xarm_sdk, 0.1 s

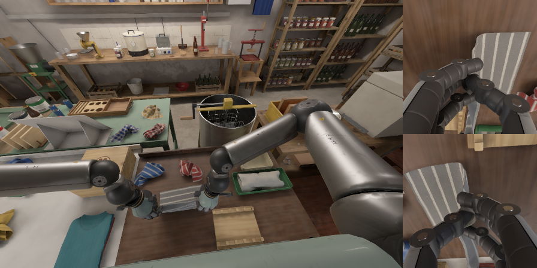R 322 -36 129, 1 20 -98, -100 0 -1, 0, tips 0 -6 145, 23 -5 144, 0 10 149, -23 -5 144. L 319 172 132, 1 -21 -98, 100 -1 1, 0, tips 0 4 144, 23 5 144, 0 -9 150, -23 4 144. Base. Camera 135 -8 782, 68 -8 -73, -11 -99 0
right.set_servo_cartesian([322.3, -35.7, 128.7, -179.4, 11.6, -89.8])
right.set_gripper_position(0)
right.move_thumb(0.0, -6.3, 144.9)
right.move_index(23.0, -5.4, 143.9)
right.move_middle(0.0, 10.2, 148.7)
right.move_ring(-23.0, -5.0, 144.0)
left.set_servo_cartesian([318.6, 171.6, 132.0, 179.5, 12.2, 89.4])
left.set_gripper_position(0)
left.move_thumb(0.0, 4.2, 143.6)
left.move_index(23.0, 5.5, 143.8)
left.move_middle(0.0, -9.1, 150.0)
left.move_ring(-23.0, 3.8, 144.4)
base.move(0.0, 0.0, 0.0)

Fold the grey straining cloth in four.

right.set_servo_cartesian([307.7, -35.3, 117.4, -178.6, 11.5, -89.7])
right.move_thumb(0.0, 4.4, 140.0)
right.move_index(23.0, -5.0, 143.9)
right.move_middle(0.0, -1.1, 144.3)
right.move_ring(-23.0, -5.4, 144.3)
left.set_servo_cartesian([304.1, 172.0, 120.5, 178.9, 12.3, 89.4])
left.move_thumb(0.0, -3.0, 140.1)
left.move_index(23.0, 4.7, 144.1)
left.move_middle(0.0, 5.0, 144.2)
left.move_ring(-23.0, 4.0, 144.2)
base.move(0.2, -0.1, 0.0)
